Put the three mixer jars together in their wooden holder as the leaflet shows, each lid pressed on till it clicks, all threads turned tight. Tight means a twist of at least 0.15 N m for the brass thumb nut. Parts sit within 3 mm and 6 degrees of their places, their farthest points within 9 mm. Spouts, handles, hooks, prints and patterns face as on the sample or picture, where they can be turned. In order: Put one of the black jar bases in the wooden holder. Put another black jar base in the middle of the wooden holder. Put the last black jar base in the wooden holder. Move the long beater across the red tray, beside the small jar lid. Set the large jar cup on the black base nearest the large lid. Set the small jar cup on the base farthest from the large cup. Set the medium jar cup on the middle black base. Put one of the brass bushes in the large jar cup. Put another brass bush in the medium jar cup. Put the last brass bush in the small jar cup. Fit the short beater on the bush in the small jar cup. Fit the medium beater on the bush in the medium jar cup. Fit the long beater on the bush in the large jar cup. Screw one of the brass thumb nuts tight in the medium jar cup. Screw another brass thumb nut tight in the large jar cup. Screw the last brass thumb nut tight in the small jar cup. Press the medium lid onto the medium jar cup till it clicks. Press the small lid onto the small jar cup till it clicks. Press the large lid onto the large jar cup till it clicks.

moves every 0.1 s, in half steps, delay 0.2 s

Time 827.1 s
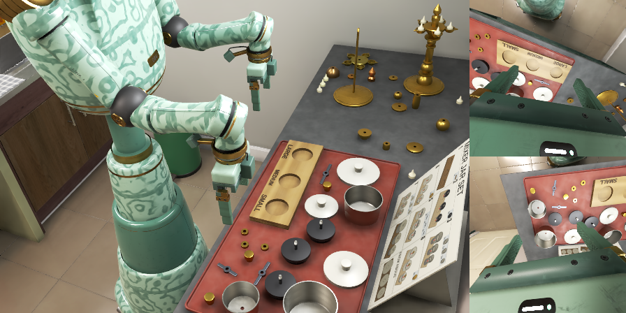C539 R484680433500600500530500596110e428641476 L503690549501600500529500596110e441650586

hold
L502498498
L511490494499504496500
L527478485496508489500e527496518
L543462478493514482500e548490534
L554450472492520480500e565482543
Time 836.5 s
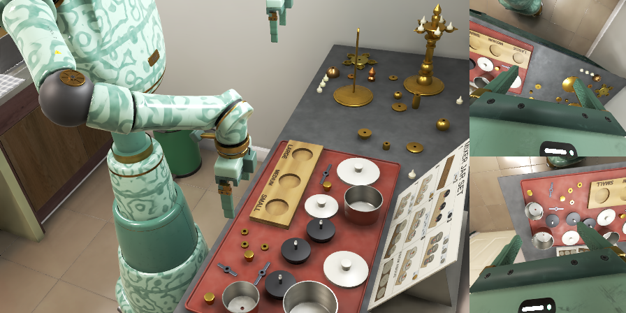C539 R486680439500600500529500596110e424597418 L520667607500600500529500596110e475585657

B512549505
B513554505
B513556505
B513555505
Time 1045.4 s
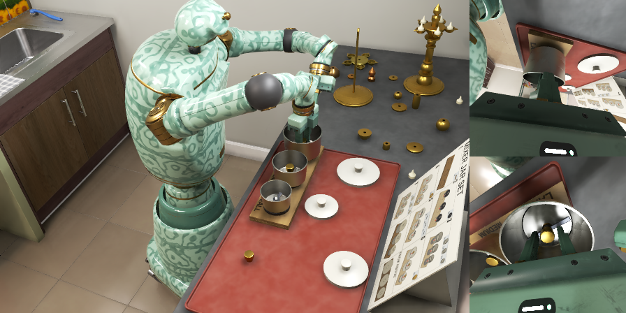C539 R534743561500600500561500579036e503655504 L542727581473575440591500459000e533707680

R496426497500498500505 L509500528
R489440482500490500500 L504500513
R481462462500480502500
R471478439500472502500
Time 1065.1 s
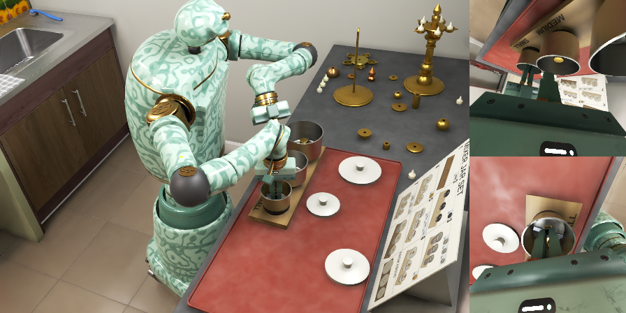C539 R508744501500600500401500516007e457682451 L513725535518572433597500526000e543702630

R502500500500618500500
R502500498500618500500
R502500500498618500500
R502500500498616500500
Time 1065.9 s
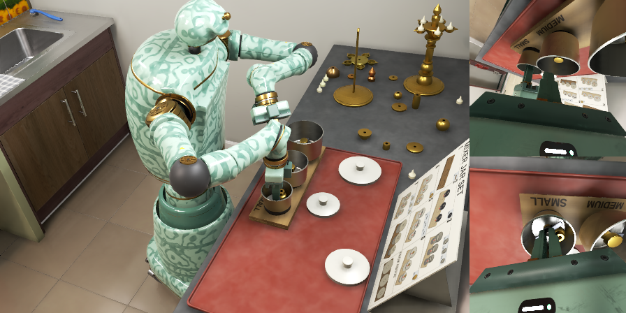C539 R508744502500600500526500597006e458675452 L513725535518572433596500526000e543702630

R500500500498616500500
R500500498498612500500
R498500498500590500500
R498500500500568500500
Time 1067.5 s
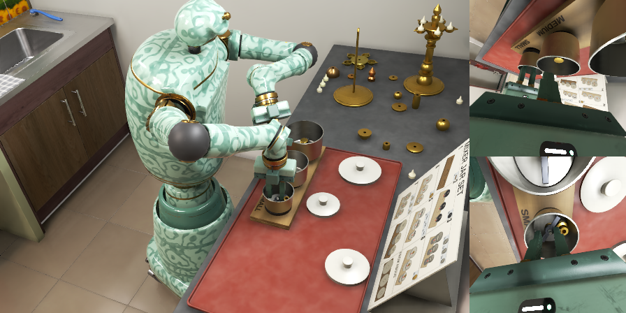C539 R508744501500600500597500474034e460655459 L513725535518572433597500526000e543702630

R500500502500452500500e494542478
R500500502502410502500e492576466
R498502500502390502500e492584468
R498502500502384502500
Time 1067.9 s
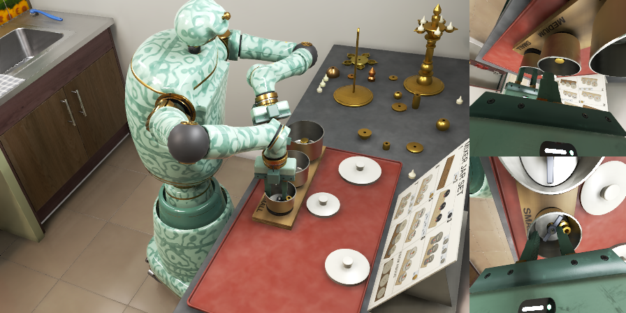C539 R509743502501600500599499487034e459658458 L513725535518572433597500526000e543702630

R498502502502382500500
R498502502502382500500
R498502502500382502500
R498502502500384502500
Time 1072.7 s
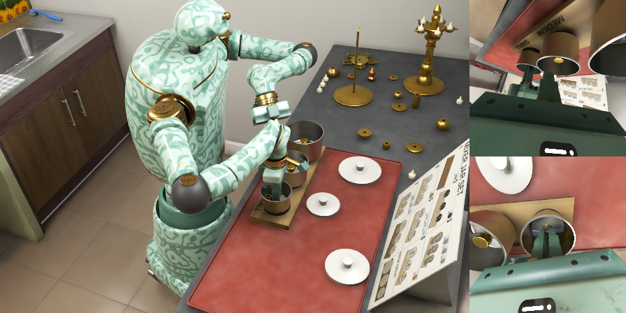C539 R509744501501600500462500407007e457687450 L513726535518572433596500526000e543702630

R498502502500616502500
R498502502500618502500
R498502502500616502500
R498502500498616500500
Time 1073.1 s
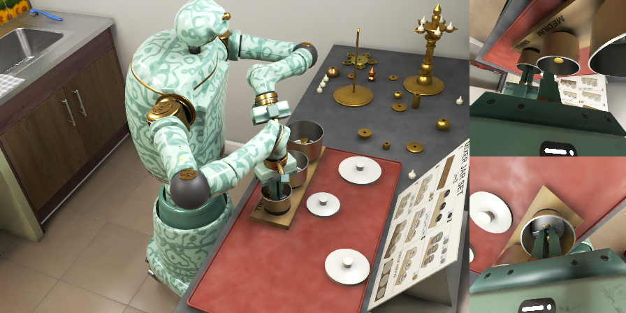C539 R509744501500600500406501466006e457684450 L513725535518572433596500526000e543702630

R498502500498616500500
R498502500500616500500e500480502
R500502500500616500500
R500500500500616500500
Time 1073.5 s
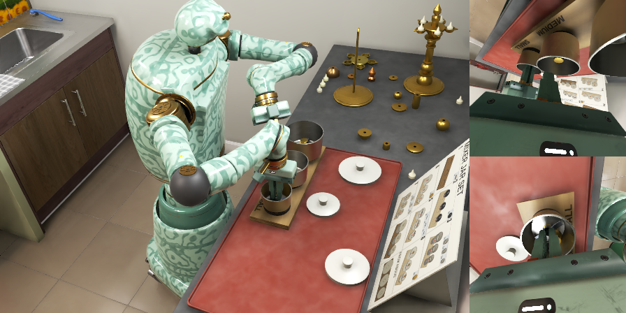C539 R509744501501600500417501555007e457680451 L513725535518572433597500526000e543702630

R498500500500616500500
R498500500500618500500
R498500500500616500500
R500500500500616500500
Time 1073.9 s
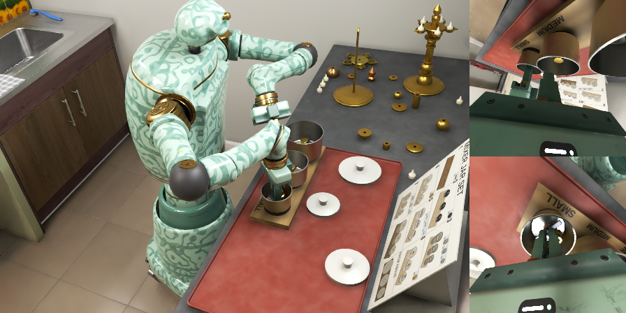C539 R509744501500600500475500597007e458678451 L513726535518572433596500526000e543702630

R500500500498616500500
R500500500498616500500
R500500500498616500500e503474507
R500500500500616500500
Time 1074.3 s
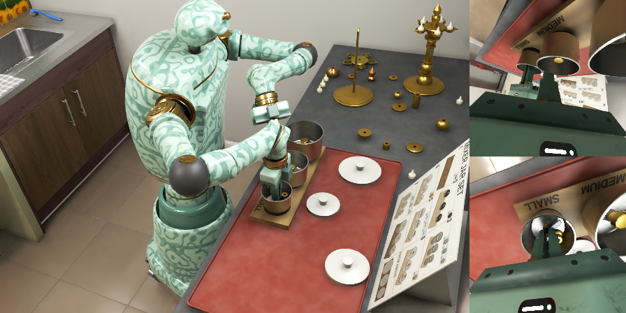C539 R509744501500600500555500583006e458675452 L513725535518572433596500526000e543702630

R498500500500612500500
R498500500500590500500
R498500500498568500500
R500500502498556500500e506474509
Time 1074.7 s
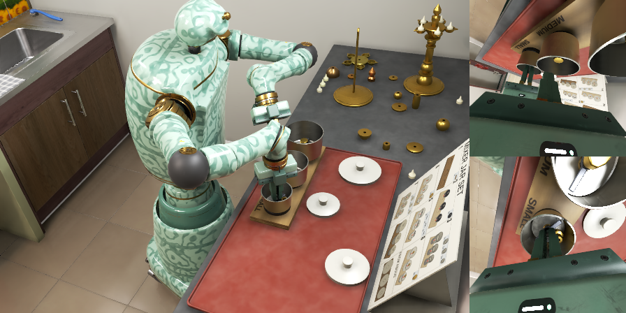C539 R509744501500600500598500518006e458670453 L513726535518572433596500526000e543702630

R499502504500552502500e518420534
R500500500500538500500e515410540
R498500498500518500500
R498500498
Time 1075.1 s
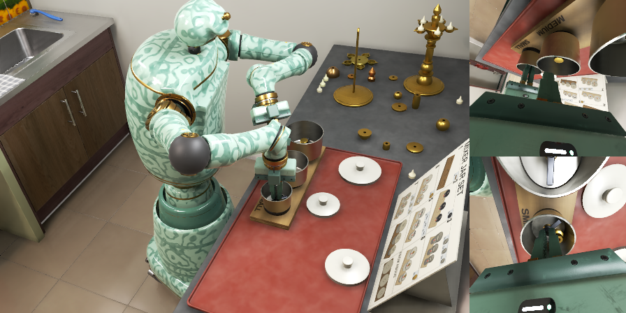C539 R509745502500600500598500478007e460662456 L513725535518572433596500526000e543702630

hold
hold
R500498500
R500496500500500500529
R500494500
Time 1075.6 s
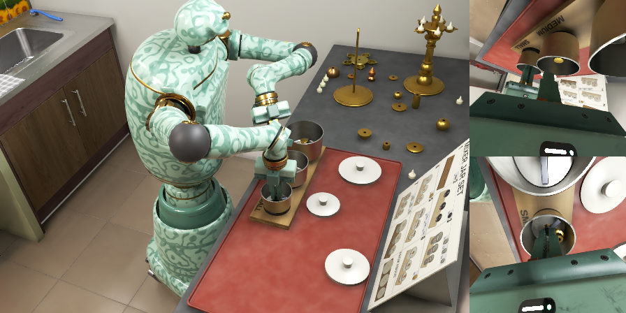C539 R509745501500600500597500474007e460656459 L513726535518572433596500526000e543702630

hold
hold
R498500500498498500500
R498500502500468500500e496526487
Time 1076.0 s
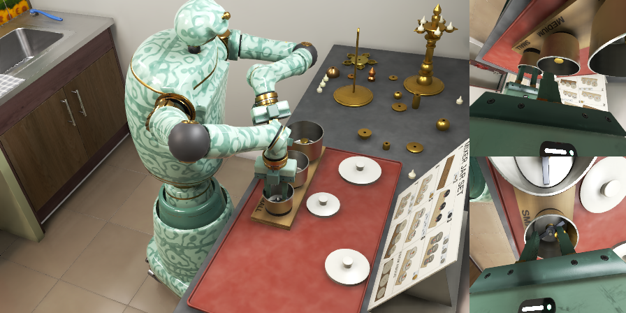C539 R509744501500600501597500474036e460656459 L513725535518572433596500526000e543702630

R500500502500426500500e492566470
R500500500502398500500e488584465
R498500498500392500500
R498500500500392500500
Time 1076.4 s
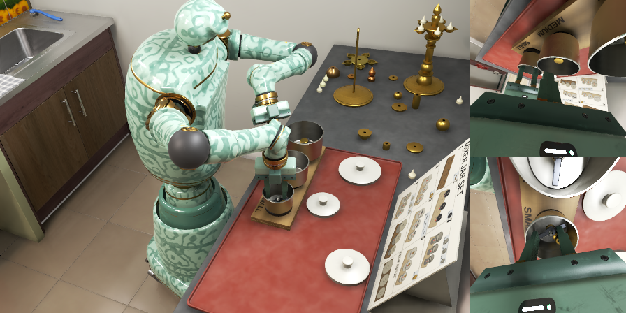C539 R509744502500600500600500499036e459662456 L513725535518572433596500526000e543702630

R500498502500390500500
R500498502502390500500
R500500500502390500500
R498500502500390500500
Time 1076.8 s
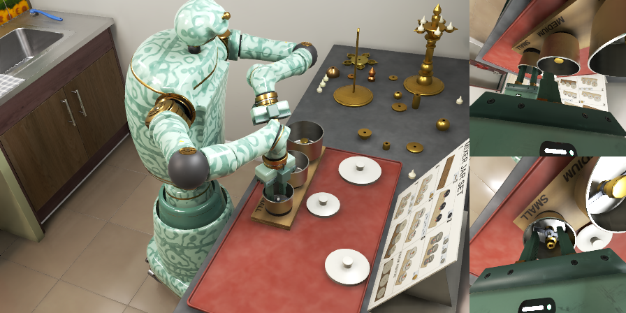C539 R509744501500600500572500570036e458671453 L513725535518572433596500526000e543702630

R498500502500390500500
R500500502500390500500
R500500500502390500500
R500500500500390500500
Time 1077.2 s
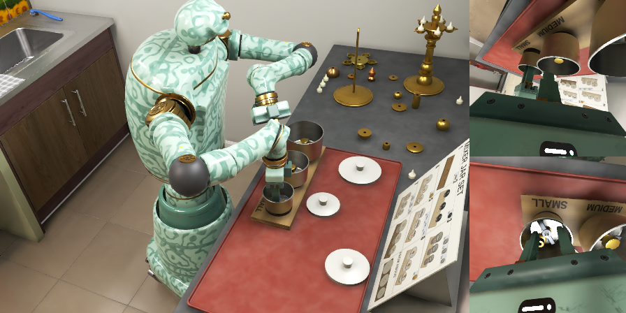C539 R508744501500600500501500600036e458675452 L513726535518572433596500526000e543702630

R500500500500390500500
R500498500500390500500
R500498500500392500500
R500500500500422500500
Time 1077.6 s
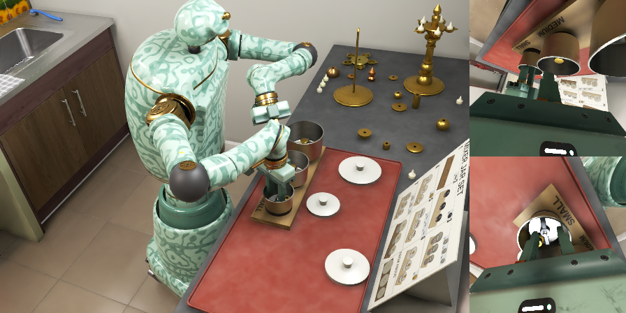C539 R508744501500600500429500571035e457679451 L513726535518572433596500526000e543702630

R500500502500464500500
hold
R500498502500500500464
hold
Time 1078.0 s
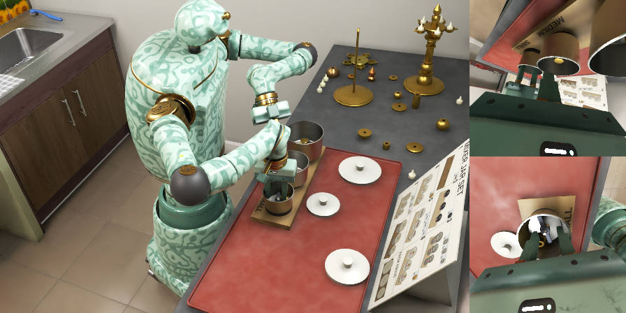C539 R509744501500600500403500524036e457681451 L513726535518572433596500526000e543702630

hold
hold
hold
hold
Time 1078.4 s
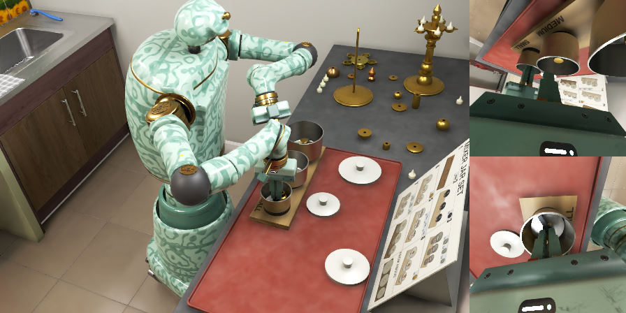C539 R509744502500600500403500524006e458681451 L513726535518572433596500526000e543702630

R498502500
R498506500500506500500
R500506500500544500500
R498506500500584500500
R498506500500606500500e502486502
R498506500500612502500
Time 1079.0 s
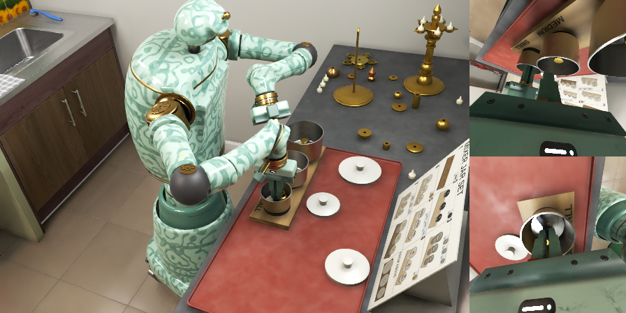C539 R509744502501600500410500543007e458681451 L513725535518572433596500526000e543702630

R498504500500612502500
R498504502500610500500
R496504501500612500500
R496504501500612500500
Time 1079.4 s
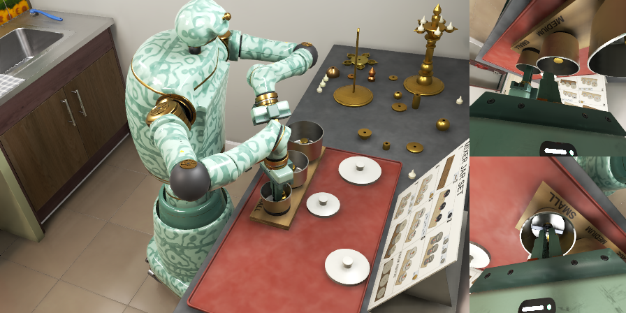C539 R509744501500600500466500594007e458678451 L513726535518572433596500526000e543702630

R497502504500612500500e505478505
R497502504500612500500
R498502502500612500500
R496502501500610500500
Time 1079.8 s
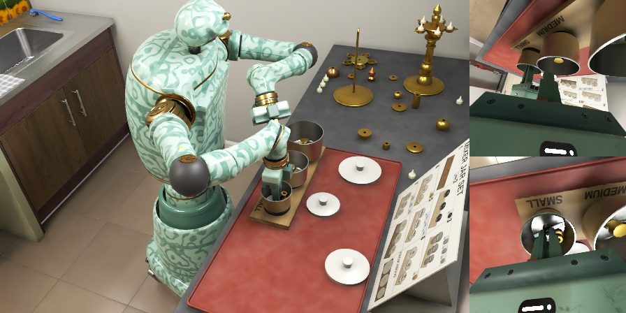C539 R509745501501600500543500590007e458675452 L513725535518572433597500526000e543702630

R498502500500610500500
R498502502500608502500
R498502500500590502500
R498502500500568500500
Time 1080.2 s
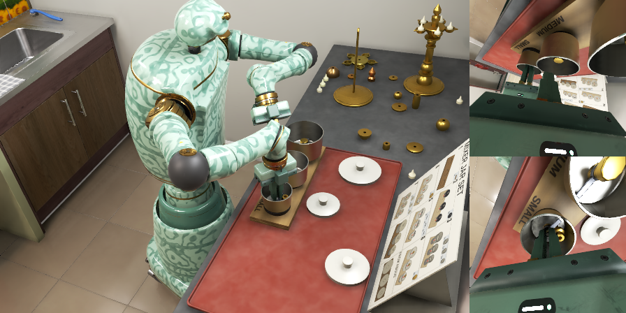C539 R509745501501600500594499533007e458671453 L513726535518572433596500526000e543702630

R500502502500558500500e506460513
R498502502500552500500e515412538
R498502500498534500500e515420538
hold
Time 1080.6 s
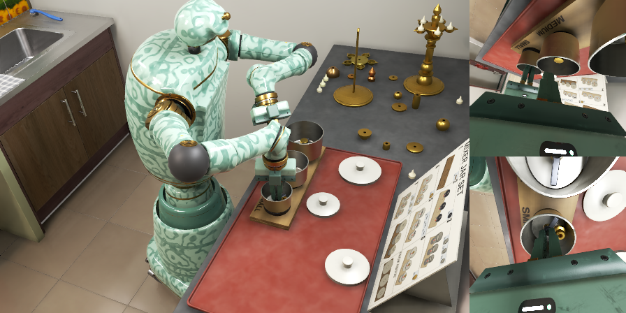C539 R509745502500600501599500484007e459666454 L513726534518572433597500526000e543702630

hold
hold
R498498500
R498494500500500500529
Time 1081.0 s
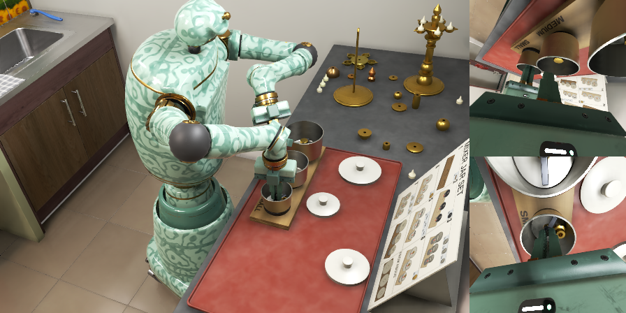C539 R509745502500600500597500474007e461656459 L513726535518572433596500526000e543702630

hold
R500496500
hold
R500500500500492502500
R500500502502456502500e496538481
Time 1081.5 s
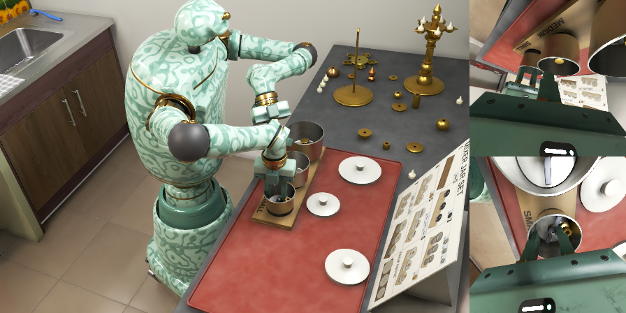C539 R508744501501600500597499474034e460656459 L513725535518572433597500526000e543702630

R500500502502416500500e490574467
R498502500502396500500e488580467
R498502500502392500500
R500502502502390502500
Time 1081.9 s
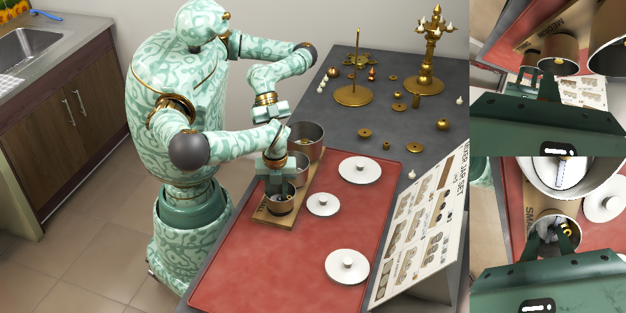C539 R509744502500600500600500503034e459663456 L513726535518572433596500526000e543702630

R500502502500390502500
R498504500500392502500
R498504498500390502500
R500502500502390500500
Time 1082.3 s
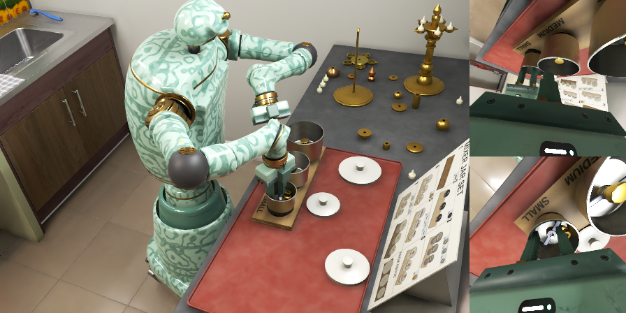C539 R509744502500600500570500572033e458671453 L513725535518572433597500526000e543702630

R500500502502392500500
R498500502500392500500
R500500500500392500500
R500498500500392500500
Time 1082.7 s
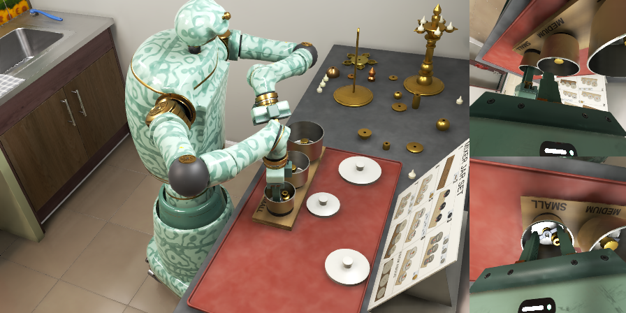C539 R509744501500600500499500600036e458675452 L513726535518572433596500526000e543702630

R500498502500392500500
R498500502500392500500
R500500500500394500500 L498498498
R500500500500392500500 L493500484
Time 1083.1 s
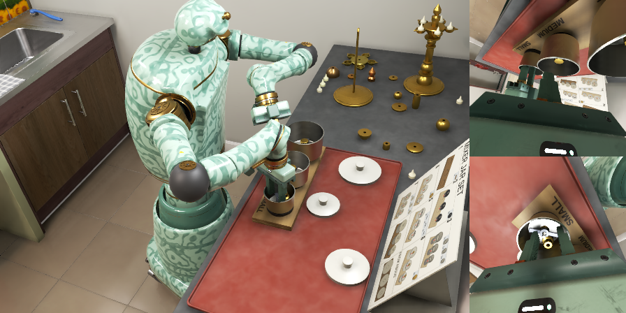C539 R509744501500600500429500570036e458679451 L513725535518572433596500526000e543702630

R500500500502392500500 L484502468
R498500500502392500500 L474506446
R498498500500400500464e500504500 L468512433
R498498502500436500500 L469526429
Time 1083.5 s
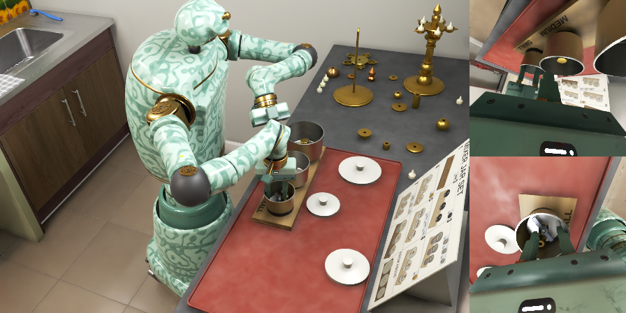C539 R509744501500600500400500501036e457682451 L512726531518572433596500526000e542702626

L474540434
R500500502500496500500 L484546448
L494544466
L500532480
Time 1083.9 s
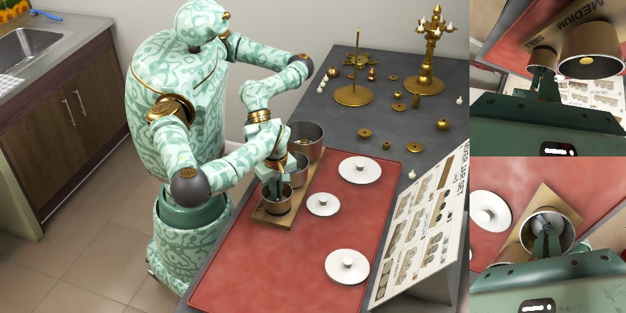C539 R509744501500600500411500454006e457683451 L506731517518572433596500526000e537705612

L500518488
L501508494
hold
hold
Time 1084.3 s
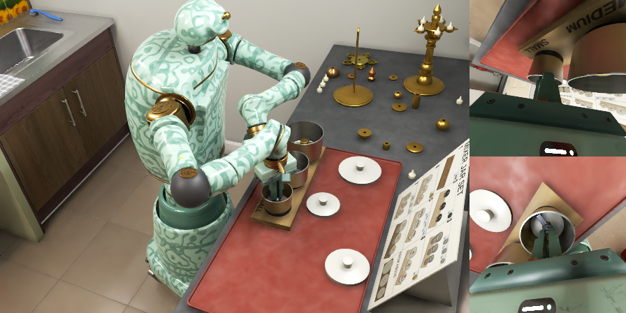C539 R509744501500600500411500454006e457683451 L505738512518572433596500526000e534709609

R498504500 L500504498
R498506500500508500500 L501506496
R500506500500544500500
R500506500500582500500 L503508496
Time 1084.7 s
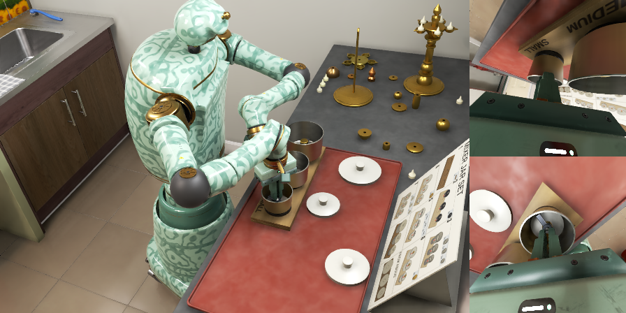C539 R509744501500600500411500455006e457683451 L505738511518572433597500526000e534710609

R498506500500604502500
R496506499500608502500
R496506499500610502500
R494506499500612502500
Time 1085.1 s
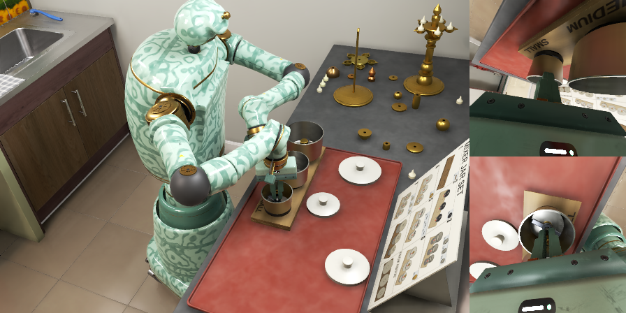C539 R509744502501600500401501510007e458682451 L506738511518572433597500526000e534710609

R494504501502612502500
R491504502502610502500
R491504504502612502500e502482502
R491504504502604502500e500478502
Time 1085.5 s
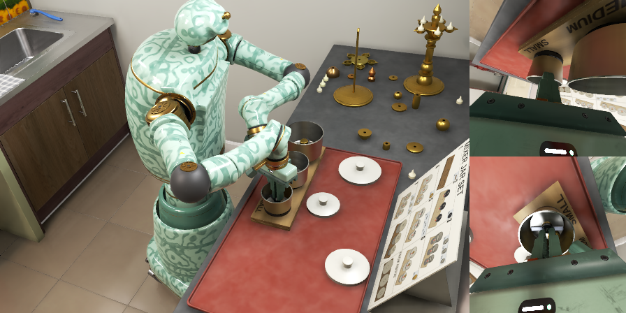C539 R510744501501600499436501577007e458679451 L506738511518572433597500526000e534710609

R493504507504568503500e502488502
R492504509504528503500
hold
hold
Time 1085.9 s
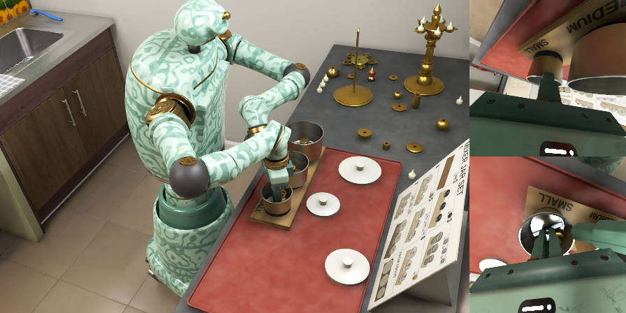C539 R509744500501600499490501599007e458676452 L506738511518572433597500526000e534710609

hold
hold
hold
R492500509
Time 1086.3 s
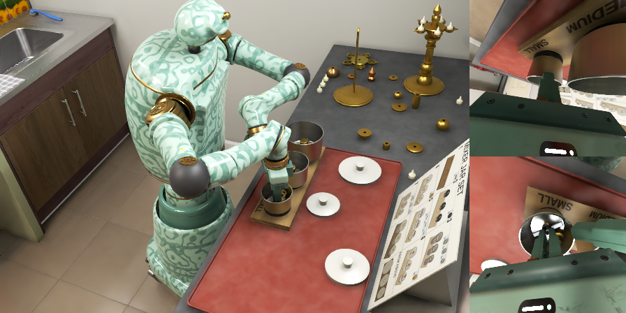C539 R509744500501600499491501600007e458676452 L506738511518572433597500526000e534710609

R494498509504500503529
L501504496500498500500
R497496504
hold
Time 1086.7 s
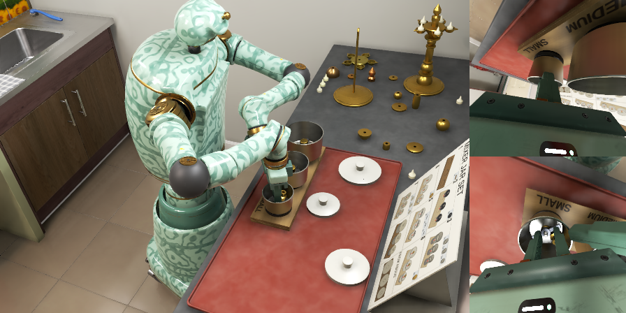C539 R509744501500600500491500600035e458676452 L506739511518572433597500526000e534710609

R498500500500494500500
R500500500500456500500
R500500500500414500500
R500500500502392500500
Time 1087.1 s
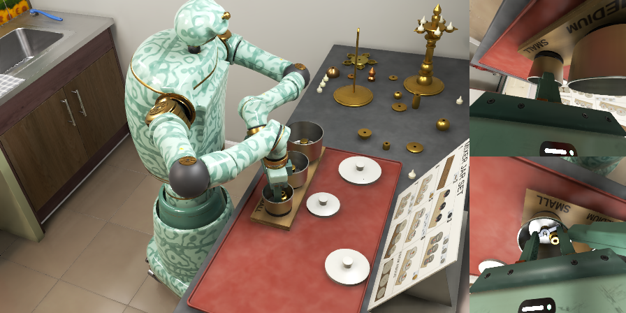C539 R508744501500600500486500599035e458676452 L506739511519572433596500527000e534710609

R500500500502388500500
R498500502502388500500
R500500502500388500500
R500500500500390500500
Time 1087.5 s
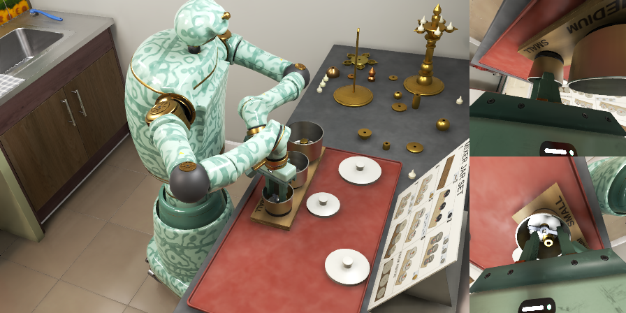C539 R509744501500600500422500562036e458679451 L505739511519572433596500527000e534710608

R500500500500390500500
R498500500502388500500e496510497
R500500500502396500500
R500500500500434500500
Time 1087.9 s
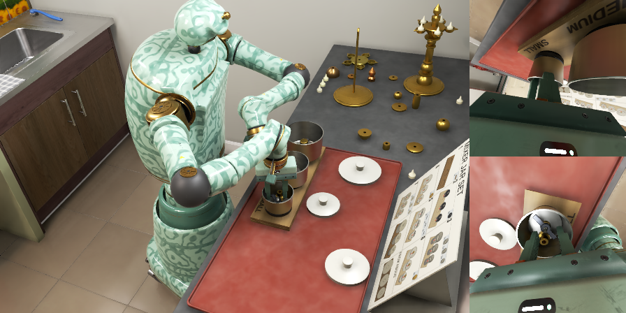C539 R509744502500600500401500487036e458683451 L505739511519572433596500527000e534710608

R500500500500472500500
hold
R498500500500500500464
hold
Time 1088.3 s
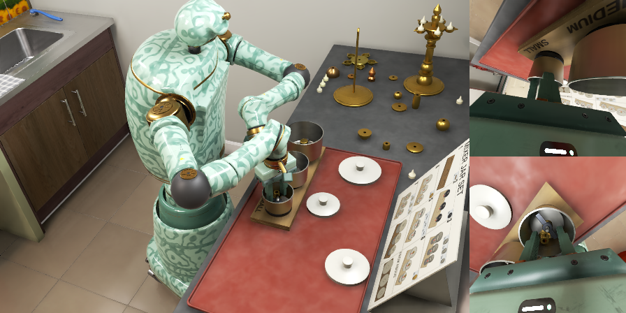C539 R509744502500600500414500449036e458684451 L505739511519572433596500527000e534710608

hold
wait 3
R500504502
R500506502500508500500
R500508500500546500500
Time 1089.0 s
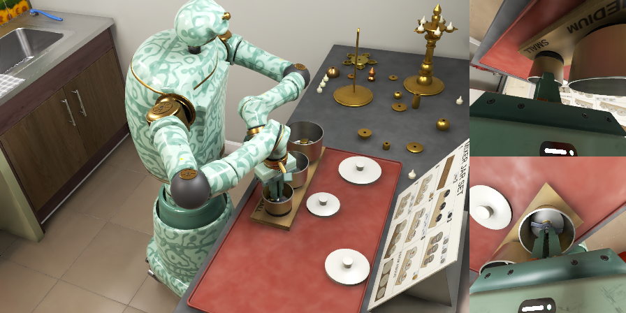C539 R509744501500600500414500449006e457684451 L505739511518572433596500527000e534710608

R498508500500586500500
R498506500500610500500
R496506499502614502500
R494506501502614502500e502482502
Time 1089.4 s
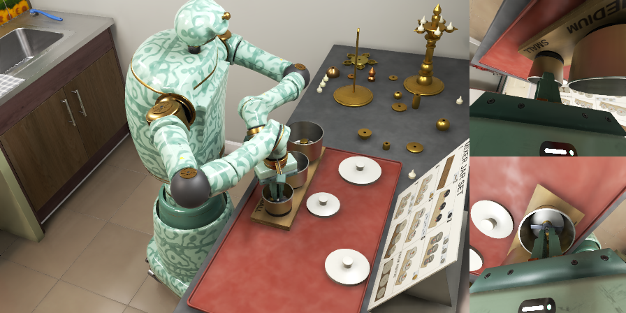C539 R509744502501600500403501476007e458683451 L506739511519572433596500527000e534710608

R494506501502614502500
R491506502500614502500 L503504496
R493506503500616502500
R493506505502616500500
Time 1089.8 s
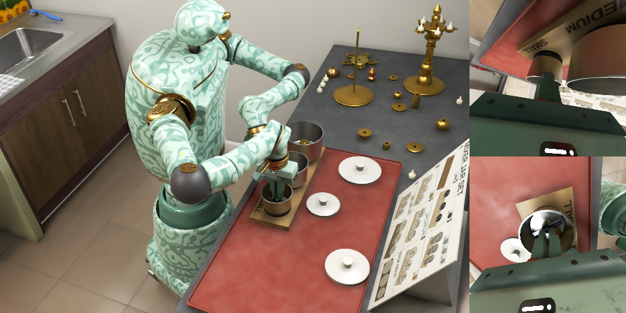C539 R509744501501600500415501553007e458680451 L506738511518572433596500527000e534710609

R493504507504608501500
R493504507504570501500
R492504509504528503500
hold
